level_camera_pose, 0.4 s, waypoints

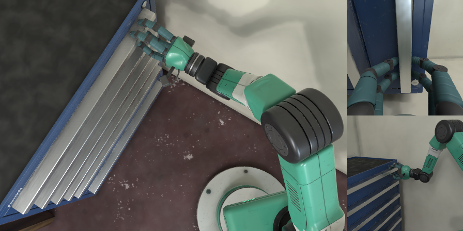R -87 777 352, -85 0 52, 0 -100 -1, 24, tips 18 -19 147, 18 20 147, -18 20 147, -18 -20 147. Camera 964, 0 99 17, 100 0 0
R478694338415500552500400499024t500500500i500500500m500500500r500500500

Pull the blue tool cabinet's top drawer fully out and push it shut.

R478694338415500552500400499015t500508500i500498500m500498500r500508500
